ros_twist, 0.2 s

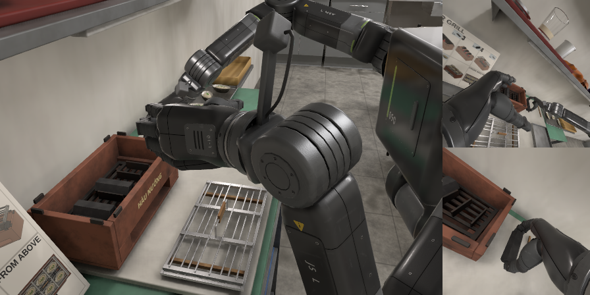R 589 -194 942, 1 9 -100, 98 -18 0, 75, tips 15 3 124, 24 93 126, 6 93 125, -10 42 56, -22 41 51. L 447 200 1203, 8 -97 -23, -99 -10 8, 96, tips 15 12 123, 21 -106 124, 4 -106 125, -13 -107 122, -28 -104 102. Base. Camera 378 652 1397, 6 -87 -49, -100 -7 -1

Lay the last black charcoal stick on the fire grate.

right_twist: {linear: {x: 0.009, y: 0.022, z: 0.145}, angular: {x: 0.00, y: 0.00, z: 0.00}}
right_gripper: {position: 0.060}
right_thumb: {thumb_x: 0.000, thumb_y: 0.000, thumb_z: 0.000}
right_index: {index_x: 0.000, index_y: 0.000, index_z: 0.000}
right_middle: {middle_x: 0.000, middle_y: 0.000, middle_z: 0.000}
right_ring: {ring_x: 0.000, ring_y: 0.000, ring_z: 0.000}
right_little: {little_x: 0.000, little_y: 0.000, little_z: 0.000}
left_twist: {linear: {x: 0.000, y: 0.000, z: 0.000}, angular: {x: 0.00, y: 0.00, z: 0.00}}
left_gripper: {position: 0.096}
left_thumb: {thumb_x: 0.000, thumb_y: 0.000, thumb_z: 0.000}
left_index: {index_x: 0.000, index_y: 0.000, index_z: 0.000}
left_middle: {middle_x: 0.000, middle_y: 0.000, middle_z: 0.000}
left_ring: {ring_x: 0.000, ring_y: 0.000, ring_z: 0.000}
left_little: {little_x: 0.000, little_y: 0.000, little_z: 0.000}
cmd_vel: {linear: {x: 0.000, y: 0.000}, angular: {z: 0.00}}
